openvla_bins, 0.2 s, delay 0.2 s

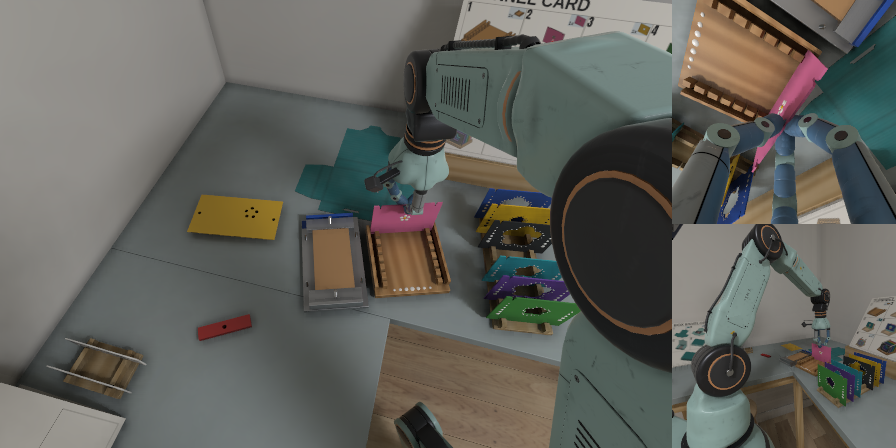R 130 -37 661, 1 55 84, -8 -83 55, 0, tips 0 -9 147, 6 5 146, -6 5 146. Base. Camera 638, 0 -56 -83

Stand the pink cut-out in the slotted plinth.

128 127 127 128 128 128 12 128 125 128 132 130 128 124 130 128 128 128 128
